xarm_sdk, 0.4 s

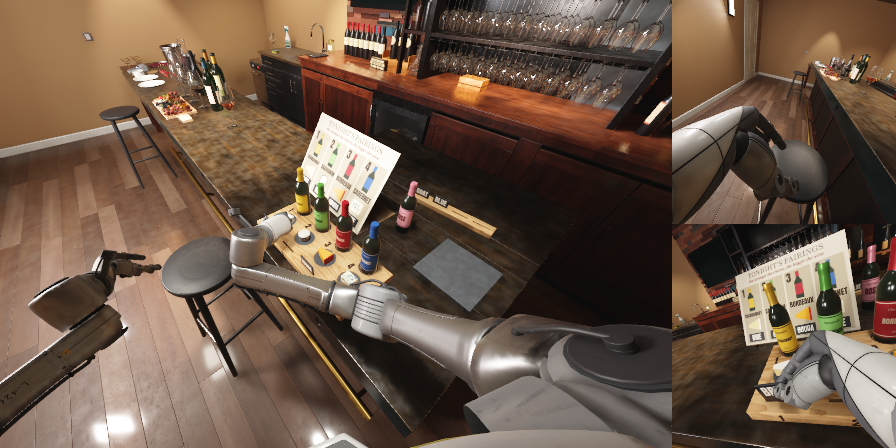R 766 -10 73, 77 20 -61, 25 -97 0, 0, tips 17 43 134, 18 58 135, 7 48 68, -11 47 60. L 691 331 86, 51 -49 -70, -70 -72 -1, 29, tips 13 -19 134, 17 -83 136, 7 -47 80, -11 -44 72. Base. Head -18 44. Camera 135 -22 633, 68 -23 -69, -31 -95 0
right.set_servo_cartesian([765.5, -10.1, 72.8, 179.6, -52.7, 14.9])
right.set_gripper_position(0)
right.move_thumb(17.2, 42.5, 133.9)
right.move_index(17.9, 57.8, 135.4)
right.move_middle(7.0, 48.5, 68.0)
right.move_ring(-10.9, 47.0, 60.3)
left.set_servo_cartesian([691.1, 331.0, 86.2, -179.4, -45.4, -44.6])
left.set_gripper_position(241)
left.move_thumb(13.4, -19.1, 134.4)
left.move_index(16.5, -82.8, 135.6)
left.move_middle(6.6, -46.5, 80.3)
left.move_ring(-10.7, -43.9, 71.5)
base.move(0.0, 0.0, 0.0)
head.move(-18.4, 43.7)

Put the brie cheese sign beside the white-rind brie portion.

right.set_servo_cartesian([765.2, -11.3, 64.7, 180.0, -56.4, 14.6])
right.move_thumb(17.2, 53.2, 130.1)
right.move_index(19.3, 48.0, 131.9)
right.move_middle(6.9, 47.9, 68.3)
right.move_ring(-10.9, 46.4, 60.4)
left.set_servo_cartesian([690.8, 330.4, 86.6, -179.4, -45.3, -44.7])
left.set_gripper_position(243)
left.move_thumb(13.5, -18.9, 134.4)
left.move_index(16.5, -83.0, 135.7)
left.move_middle(6.6, -46.5, 80.4)
left.move_ring(-10.7, -43.9, 71.6)
base.move(-0.1, -0.3, 0.0)
